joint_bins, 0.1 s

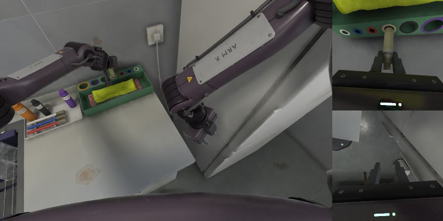R joints 121 3 -139 116 -64 21 -41, 363 -171 128, -8 -47 -88, 75 -61 26, 32. L joints 75 33 -88 62 -37 -31 112, 767 249 129, 70 11 -71, -16 99 0, 21. Torso joints 759. Base. Camera 128 -2 658, 56 -3 -83, -5 -100 0

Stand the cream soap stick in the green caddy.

128 128 128 128 128 128 128 75 128 128 126 127 129 129 129 33 128 128 128 128
